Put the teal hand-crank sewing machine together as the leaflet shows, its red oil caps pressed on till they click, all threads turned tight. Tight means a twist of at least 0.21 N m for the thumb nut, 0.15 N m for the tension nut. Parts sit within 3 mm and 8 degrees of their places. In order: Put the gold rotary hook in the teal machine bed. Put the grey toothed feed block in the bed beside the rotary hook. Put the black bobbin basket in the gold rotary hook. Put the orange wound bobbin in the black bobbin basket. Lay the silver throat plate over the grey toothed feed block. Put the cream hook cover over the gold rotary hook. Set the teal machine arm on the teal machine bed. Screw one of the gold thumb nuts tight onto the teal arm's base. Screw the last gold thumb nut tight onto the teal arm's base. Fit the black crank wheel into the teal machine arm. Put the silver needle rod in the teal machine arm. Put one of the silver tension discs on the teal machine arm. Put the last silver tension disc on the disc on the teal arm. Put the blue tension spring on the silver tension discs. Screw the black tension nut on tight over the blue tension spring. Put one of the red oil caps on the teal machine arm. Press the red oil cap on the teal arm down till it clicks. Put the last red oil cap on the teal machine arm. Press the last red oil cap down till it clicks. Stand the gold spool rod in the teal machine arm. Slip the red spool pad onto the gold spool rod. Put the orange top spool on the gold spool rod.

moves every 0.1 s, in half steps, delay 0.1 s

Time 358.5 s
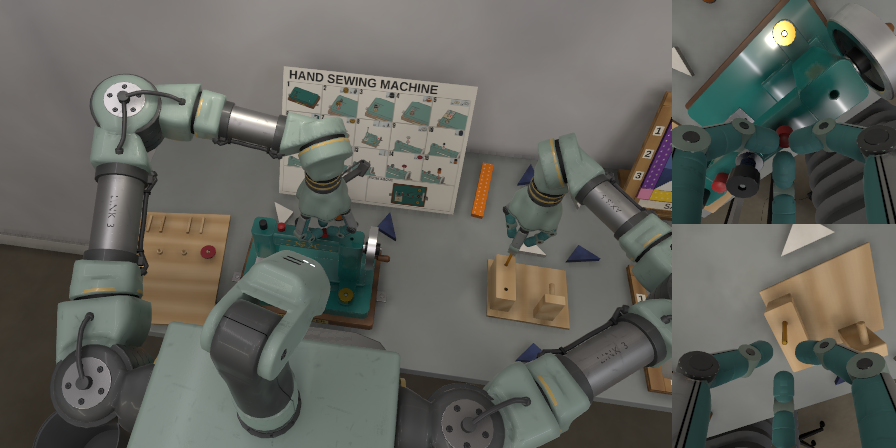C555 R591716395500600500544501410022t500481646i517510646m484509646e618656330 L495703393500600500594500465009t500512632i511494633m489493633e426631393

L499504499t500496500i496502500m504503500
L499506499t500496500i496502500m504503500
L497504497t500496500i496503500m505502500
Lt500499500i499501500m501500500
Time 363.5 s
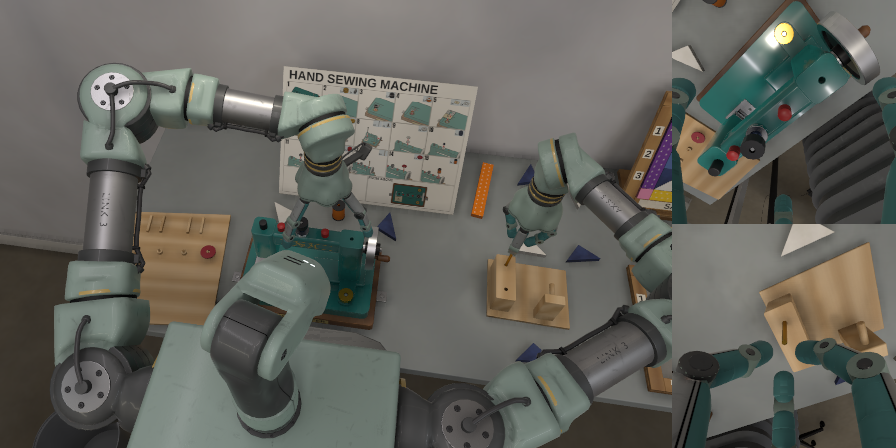C555 R591716395500600500544501410021t500481646i517510646m484509646e618656330 L495693393500600500593500464142t500583647i571459647m429458647e425624391

R499530496 L460484523500498500500i491506500
R499540496497500500500 L438492539500494500500t500493499i491505499m508505499
R497540497 L411510558500490500500t500494500i491505500m509505500
R496534499 L394528569500486500500t500495500i491505500m509506500
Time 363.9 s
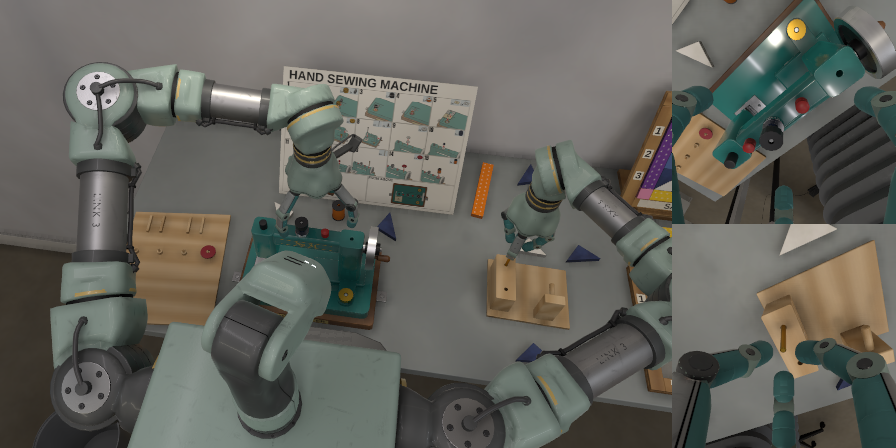C555 R591721395500600500544500410022t500481646i517510646m484509646e618658330 L490691397500600500594500466119t500567647i558466647m442466647e421623390

R496526499500500500500 L384546573500484500500t500495500i490506500m510506500
R499518499t500504500i497498500m503498500 L382560572500484500500t500494500i490506500m509506500
R500512497t500505500m504498500 L382570566500484500500t500493500i490506500m510505500
R500506497t500505500i496498500 L382576560500484500500t500492500i490506500m510506500
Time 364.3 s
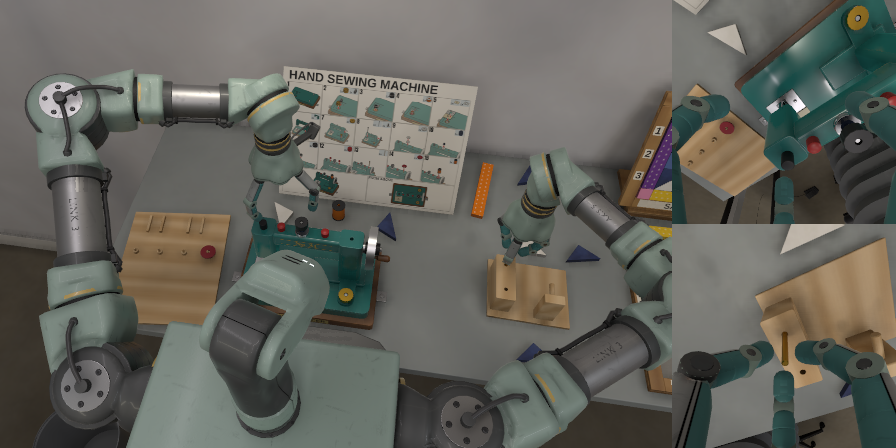C555 R590725395500600499544500410019t500483647i516509646m485508646e618660330 L473698408501600500596499474097t500560647i547473647m453473647e407628389

Rt500505500i496498500m504498500 L382584552500484500500t500492500i490506500m510506500
Rt500505500i496498500m504498500 L384588545501484501500t500492500i490506500m510506500
Rt500505500i496498500m504498500 L384596531501484501500t500492500i489506500m511506500
Rt500505500i496497500m504498500 L387600519501484501500t500491500i489506500m511506500
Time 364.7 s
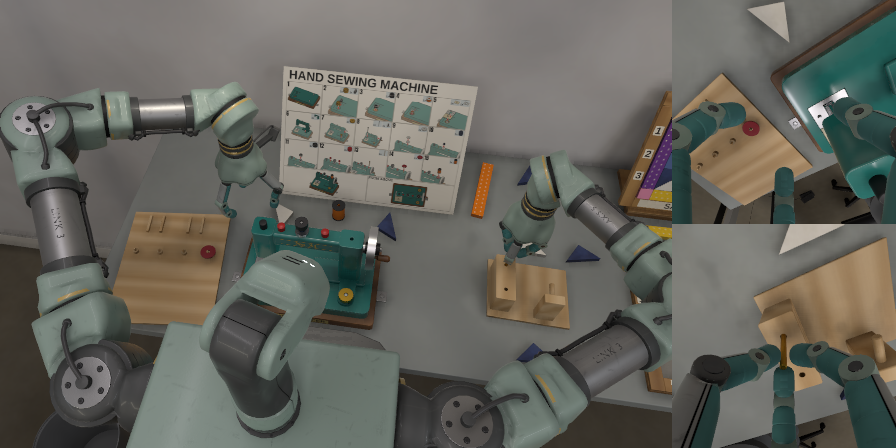C555 R591726395500600499544500410008t500489647i511507646m490506646e618661330 L455711417501600500598499482073t500551647i536479647m464479647e393637388

R497498497t500505500i496497500m504498500 L391604498500484500500t500488500i495503500m505503500
Rt500505500i496497500m504497500 L398606480500484500500t500488500i495503500m505503500
Rt500503498i496498497m504498497 L414596462500486500500t500488500
Rt500506496i491495494m509495494 L432582452500488500500t500498500i495503499m505503499
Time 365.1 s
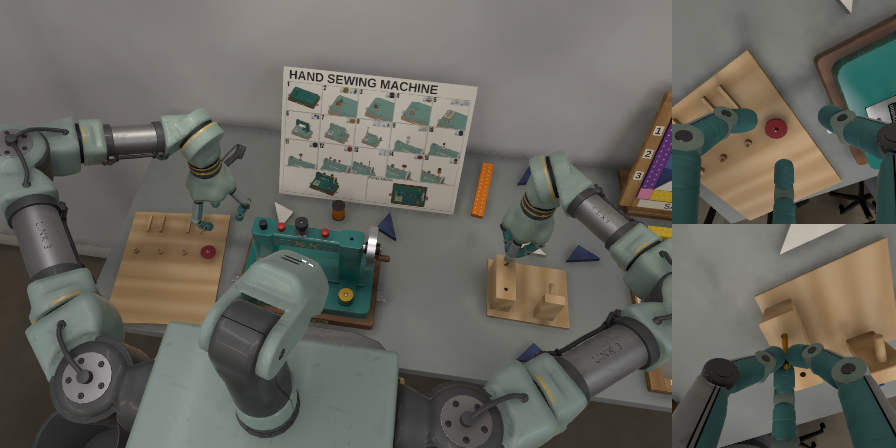C555 R591726395500600500544500410002t500493648i509505648m492505648e618661330 L438728418500600499600500491052t500538647i528484647m472484647e381647384

Rt500510493i486492490m514492490 L456560453t500495498i491505497m509505497
L472540460t500498499i499501499m502501499e477520486
Rt500509495m513493492 L486522475t500493498i496503498m504503498e492506494
Lt500499501i505497501m495497501e500498500
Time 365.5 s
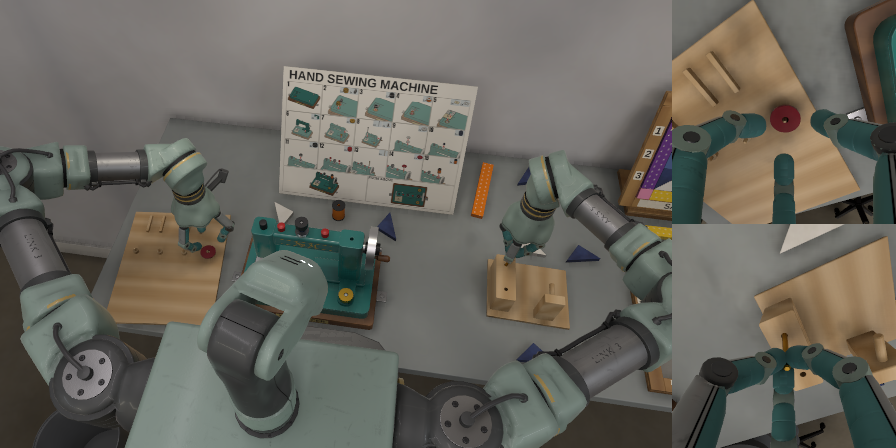C555 R590726395500600499544500410000t500494646i508505646m493504646e618661330 L431738411500600499600500495039t500532646i522487645m478487645e373653379

Lt500499501
hold
hold
hold
hold
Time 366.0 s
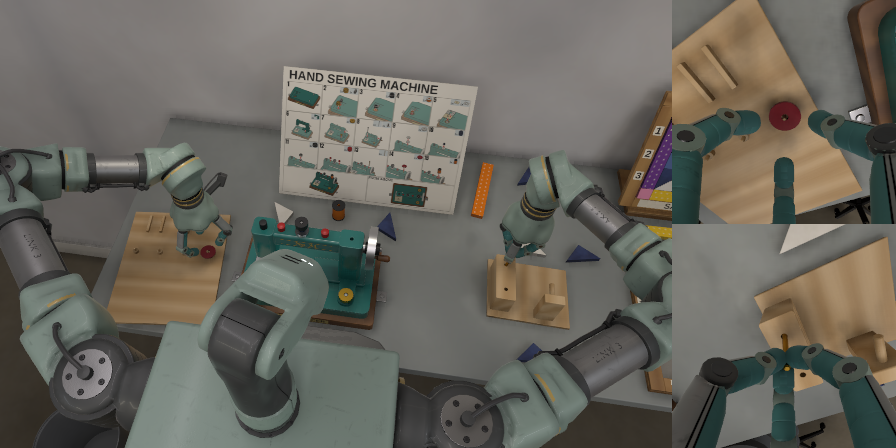C555 R590726395500600499544500410000t500494646i508505646m493504646e618661330 L430739410500600499600500495045t500531646i526485646m474485646e373653379

hold
L500498497
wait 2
R499490499m513495492
R499484499
R499470499
R497460497
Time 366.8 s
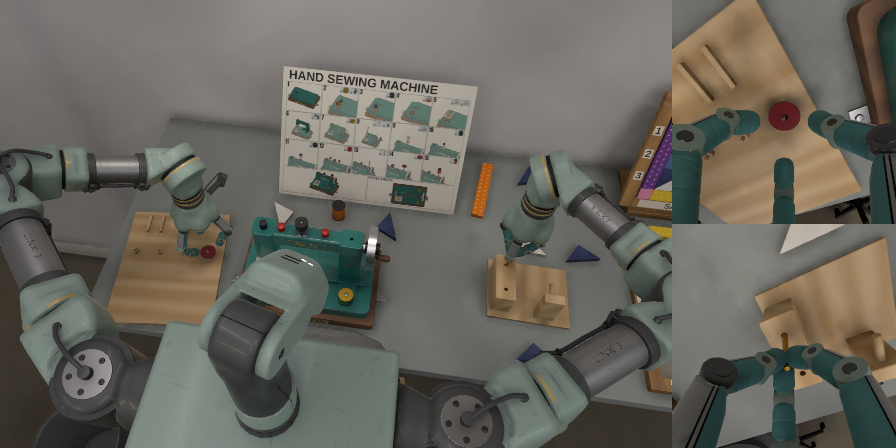C555 R591725395500600500544500410000t500494646i509505646m493504646e618660330 L431739410500600499600500495045t500531646i526485646m474485646e373653379

R494456497
R487458496
R470456496
R451450496
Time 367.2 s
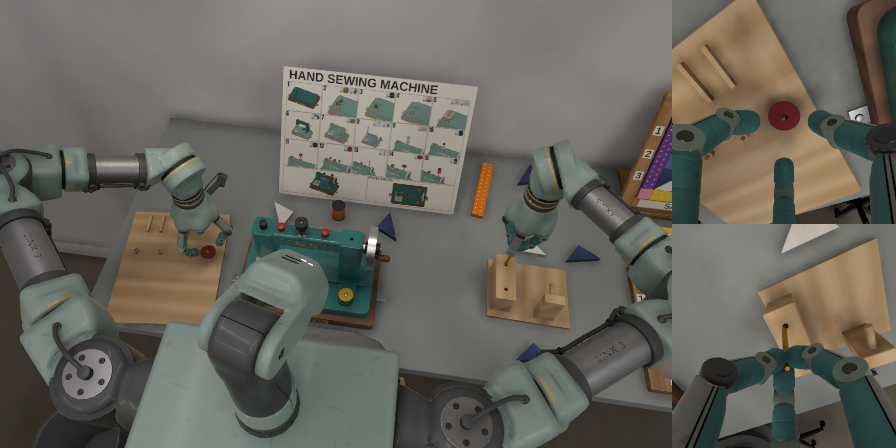C555 R589718395500600500544500410000t500494646i509505646m493504646e618657330 L431739410500600499600500495045t500531646i526485646m474485646e373653379

R426438494500502500500i486494491m513495492
R408428493500504500500
R391420490500504500500
R383418490500504500500
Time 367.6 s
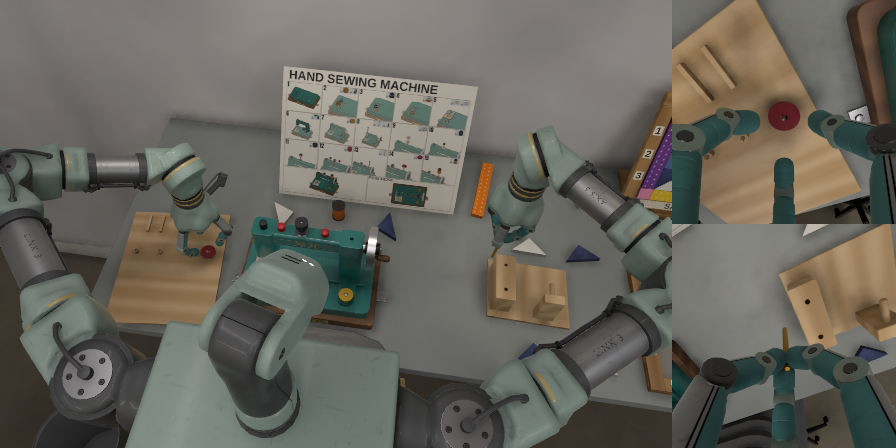C555 R579710394500600500543500410000t500494646i508505646m493504646e616654333 L431739410500600499600500495045t500531646i526485646m474485646e373653379

R377418490500504500500
R377420490500504500500
R377422490500504500500
R374426490500504500500
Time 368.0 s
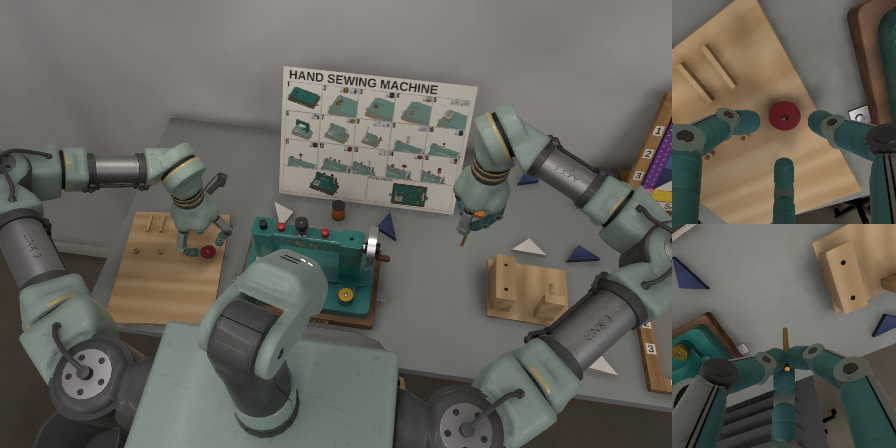C555 R560698393500600500541500409000t500494646i508505646m493504646e610648342 L430739410500600499600500495045t500531646i526485646m474485646e373653379

R373430488500504500500
R370432488500504500500
R370436488499504501500
R367442488499504501500 L501496499
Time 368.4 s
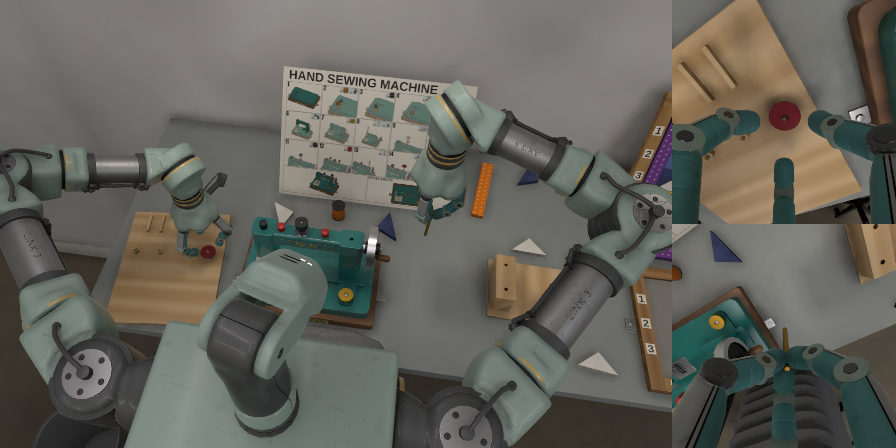C555 R538686392500600500539500408000t500494646i508505646m493504646e596640356 L430739410500600499600500495045t500531646i526485646m474485646e373653379

R366454490499504501500e398480573
R366470490500504500500
R380492490
R401514491
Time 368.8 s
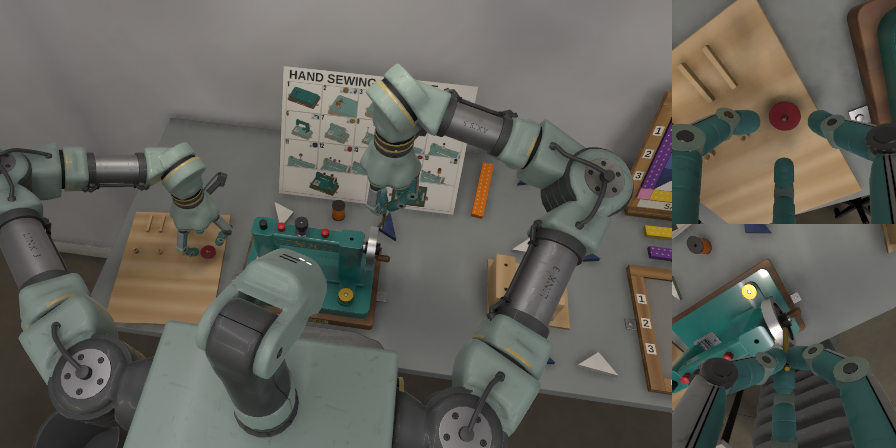C555 R519680391500600500537499407000t500494646i508505646m493504646e585637364 L430739410500600499600500495045t500531646i526485646m474485646e373653379

R435528491501502501500
R463528494
R484520496
R496510496t500507496m514496492
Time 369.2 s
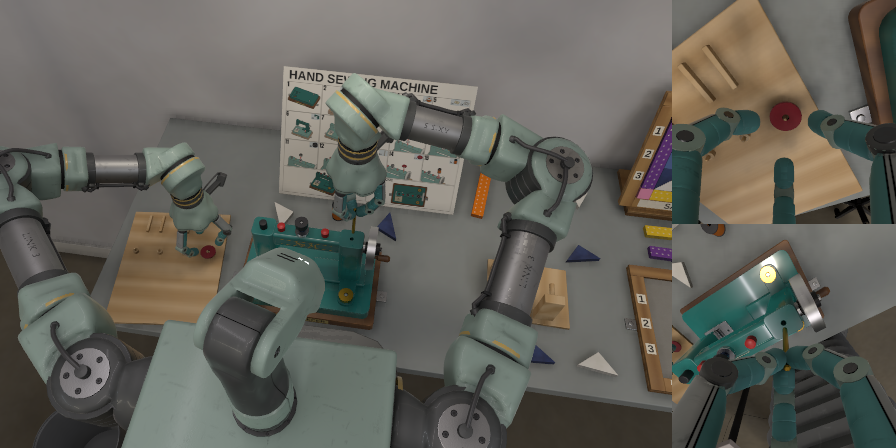C555 R508684391500600500536500407000t500494646i508505646m493504646e574639371 L430739410501600499600499495045t500531646i526485646m474485646e373653379

hold
hold
L500498497
hold
hold
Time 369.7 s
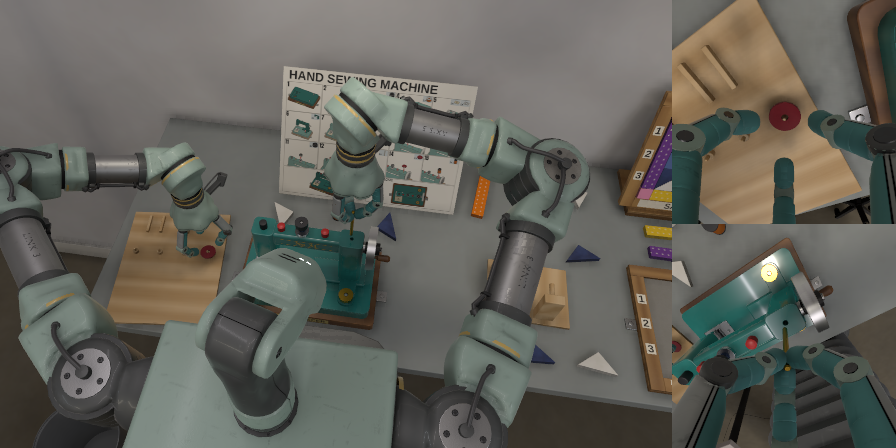C555 R508685391500600500536500407000t500494646i509505646m493505646e574640371 L430739410500600499600499495045t500531646i526485646m474485646e373653379

hold
R504498496
hold
R504498496
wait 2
R503506500499500499500
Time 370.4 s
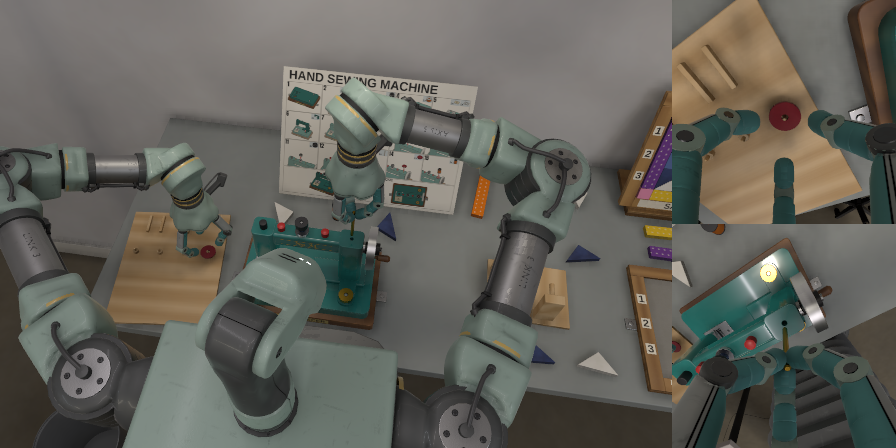C555 R508685390500600500536500407000t500494646i509505646m493505646e574640371 L430739410500600499600499495045t500531646i526485646m474485646e373653379

R501514501497500497500
R501520501
R501520501497500497500
R501518499
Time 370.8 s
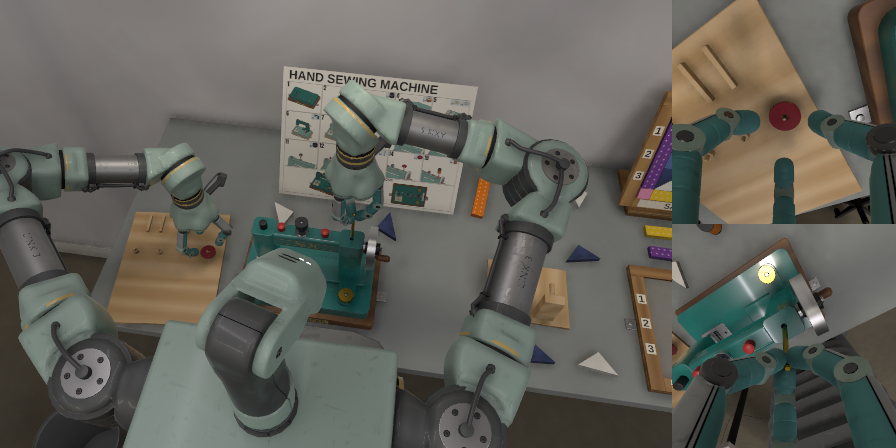C555 R508687391501600499536498407000t500494646i509505646m493505646e574641372 L430739410500600499600499495045t500531646i526485646m474485646e373653379

R501514499
hold
hold
hold
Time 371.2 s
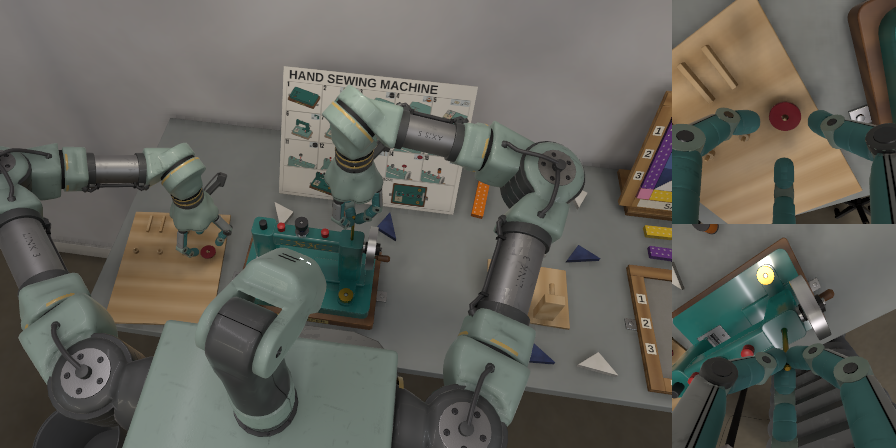C555 R508690391502600498536498407000t500494646i509505646m493505646e573643372 L430739410500600499600499495045t500531646i526485646m474485646e373653379

Ri485494491m514495492
hold
hold
R503504497t501508496i483493490m515494491 L501504496501498501500
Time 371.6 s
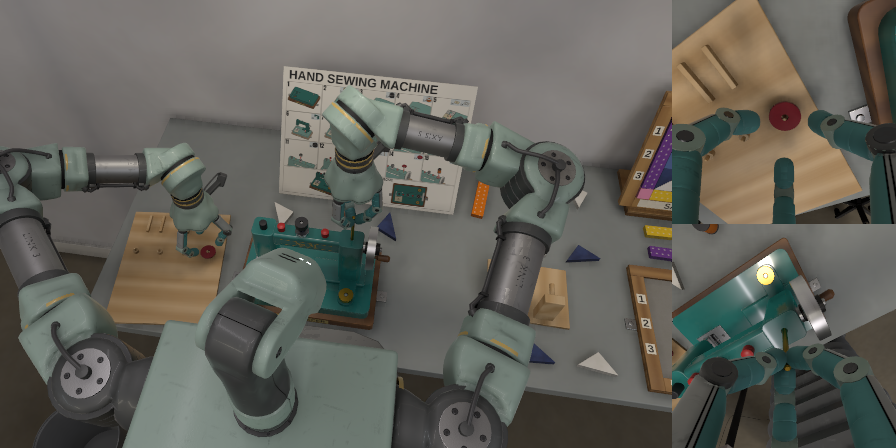C555 R508690391502600498536498407000t500494646i508506646m493505646e573643372 L430739410500600499600499495045t500531646i526485646m474485646e373653379

R503508497t501509495i482493489m516494490 L501514496
R503516497t501509495 L503530494501496501500
R501518496t501509495i482492489 L503540494
R501518496 L501540496
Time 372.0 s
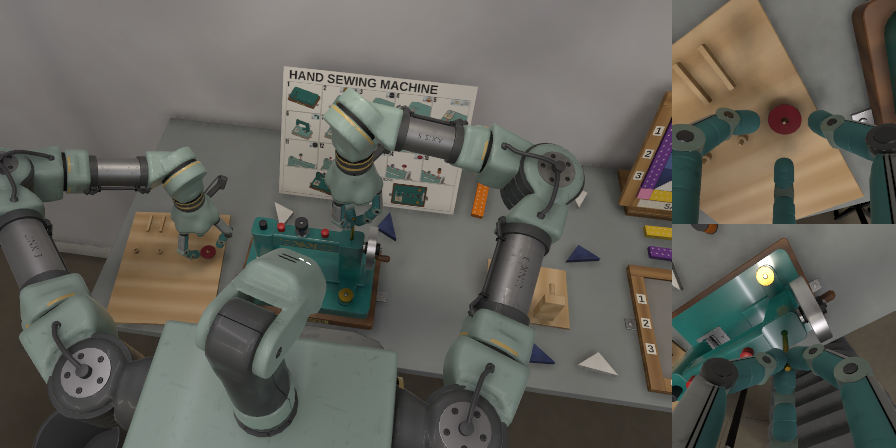C555 R508692391502600498536498407000t500494645i508506646m493505646e574644372 L430742410500600500600500496045t500531646i526485646m474485646e373654379

R501514496t500507496i486494492m513495493 L501534496501498501500
Rt500502499i495498498m504498498 L500524497
R501502499t500499500i501500500m499500500 L501518496t500496500i497501500m503501500
Rt500498500i502501500m498501500 L501512496t500488500i491505500m509505500
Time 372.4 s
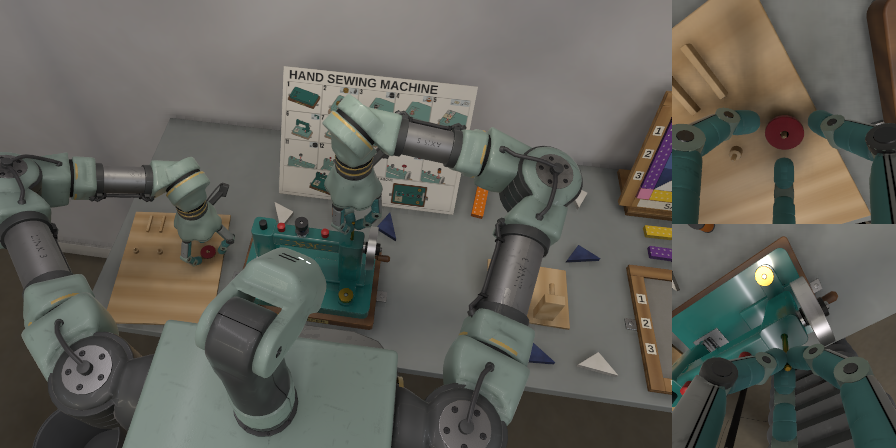C555 R508694391502600498536498407001t500494646i509506646m492505646e574646373 L430747410499600500600501497045t500531646i526485646m474485646e374657380

R501498499t500497500i503502500m498502500 L503508497t500489500
R501490499 Lt500498499i498502499m502502499
R503480497t500497500i502502500m498502500 Lt500495498i492505497m508505497
R503468497t500487500i510505500m490505500 Lt500490495i487508493m514508493
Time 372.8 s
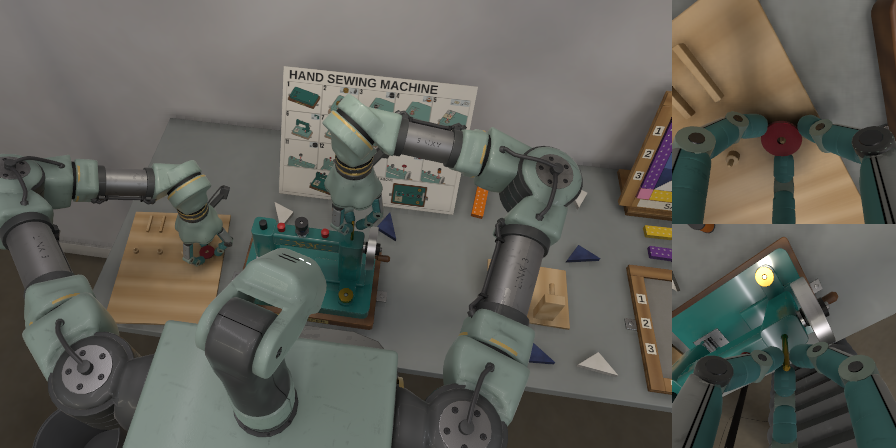C555 R508694391502600498536498407007t500491646i512508646m490507646e574645373 L430749410499600500600501497031t500522646i521488646m479488646e375659380

R506462494t500479500i516508500m483509500 Lt500487495i484509493m516508493
R520462492t500482501i513507501
R540466489500502500500t500489501
R572468485500506500500i503502500
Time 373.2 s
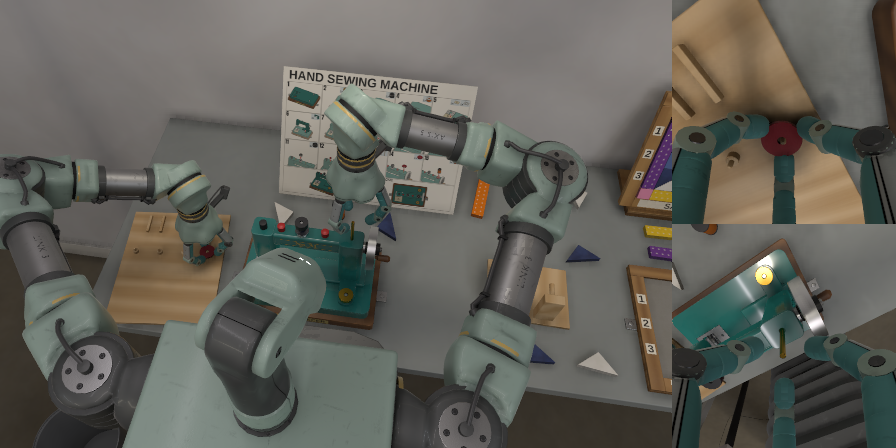C555 R509688391502600498536498407041t500472646i525515647m476514646e574642372 L430749410499600500600501497027t500520646i519489645m481489645e375659380

R599470478501508501500
R622472475501510501500t500499500
R634474471501512501500i501500500e606496423
R642478469500512500500e608500413
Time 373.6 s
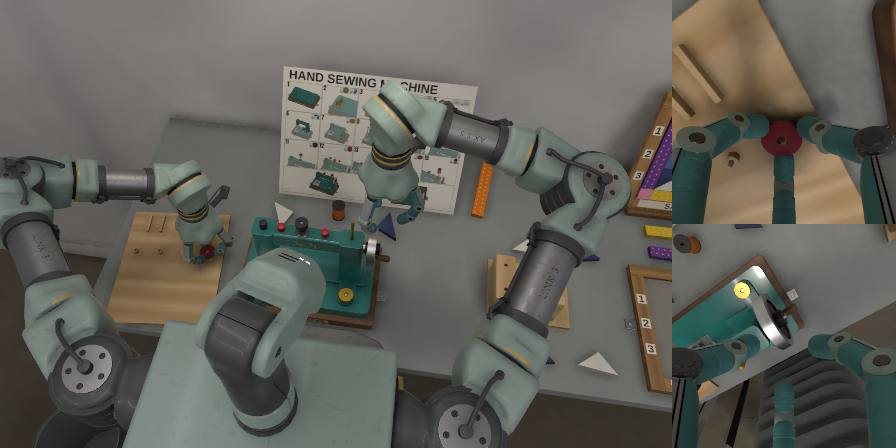C555 R524684388501600499532499405045t500469647i526516647m473516646e585639365 L431749410499600500600501497027t500520646i519489646m481489645e375659380

R644482469500514500500
R644486469500512500500
R644490469501512501500
R643494468501512501500
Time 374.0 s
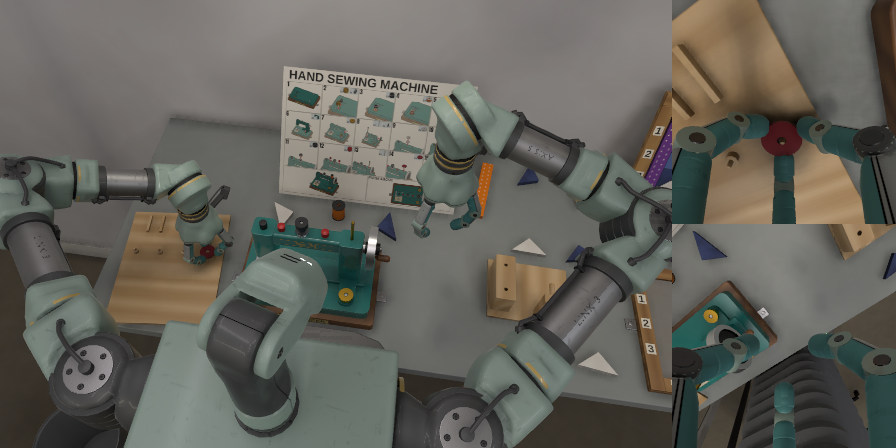C555 R546682384500600499526499403046t500469647i527515647m473516646e602639350 L431749410499600500600501497027t500520646i519489646m481489645e375659380

R640496468503512500500
R627500472501512499500
R609504476501510499500
R581508482 L499498499
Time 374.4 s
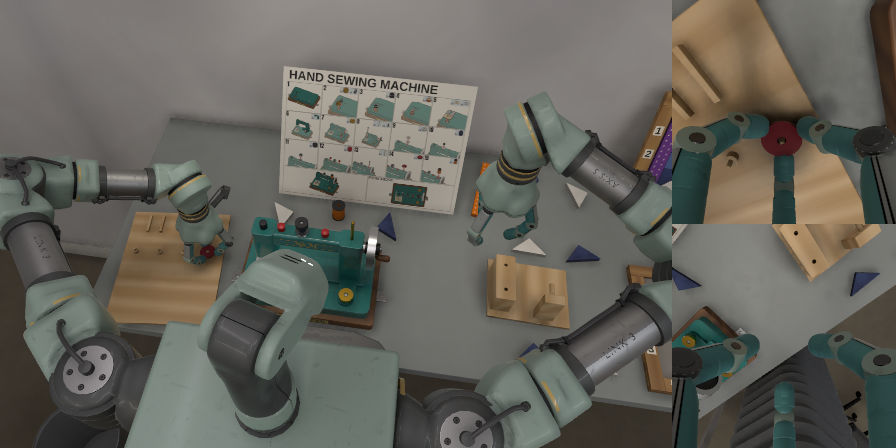C555 R568681379500600500519500402046t500469647i527515647m473516646e615640332 L431749410499600500600501497027t500520646i519489646m481489645e375659380

R552510487
R530508493
hold
R503500497
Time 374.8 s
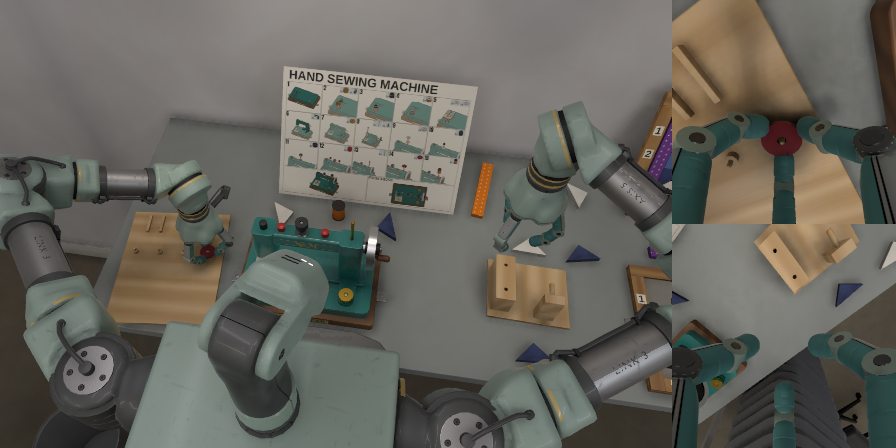C555 R577683378500600500517500402046t500469647i527515647m473516646e619642324 L431749410499600500600501497027t500520646i519489646m481489645e375659380

hold
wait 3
R496496499
R493496499
hold
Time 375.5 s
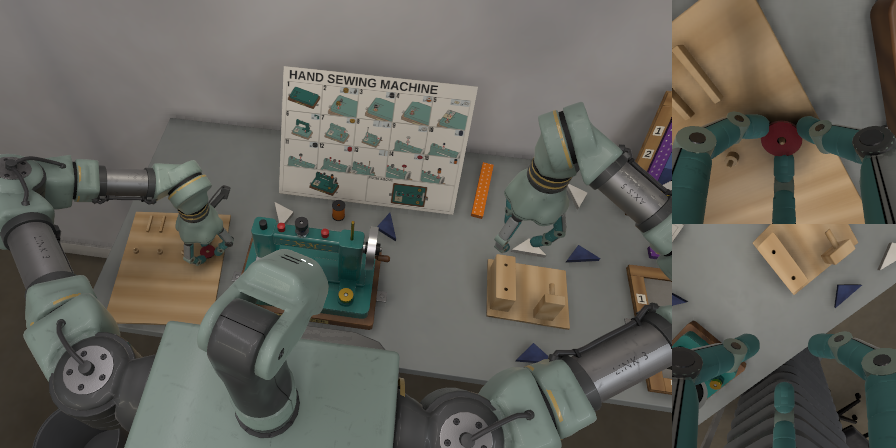C555 R577683377500600500517500402046t500469647i527515647m473516646e619642324 L431749410499600500600501497027t500520646i519489646m481489645e375659380

hold
hold
hold
R500498497 L500490497
L500482497
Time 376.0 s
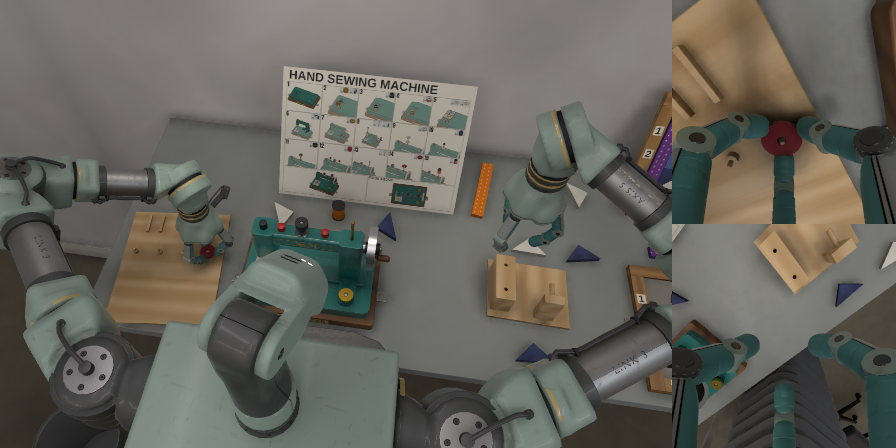C555 R576683378500600500517500402046t500469647i527515647m473516646e619642324 L431749410499600500600501497027t500520646i519489646m481489645e375659380

L500470497
L501458496500498500500
L506434494500494500500
L511408494500490500500
